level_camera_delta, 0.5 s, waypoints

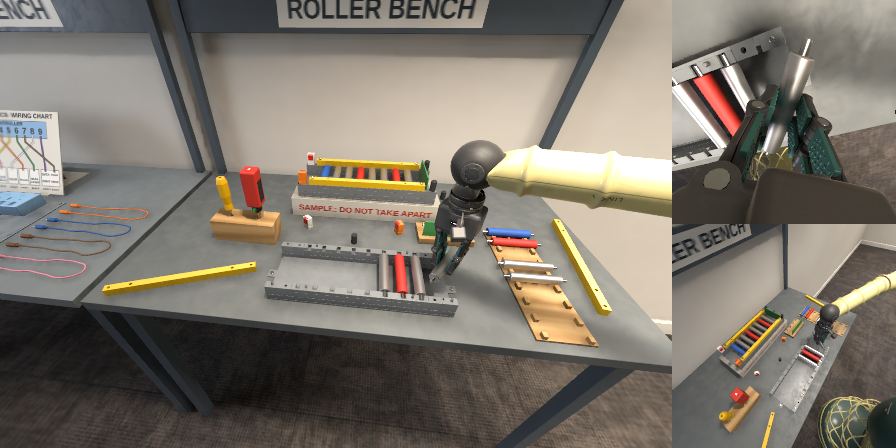R 252 442 446, 1 100 -1, 75 -1 -66, 23. Base. Camera 543, 0 61 80, 100 0 0

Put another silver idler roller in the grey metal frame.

R364505516500437501477 B500500500
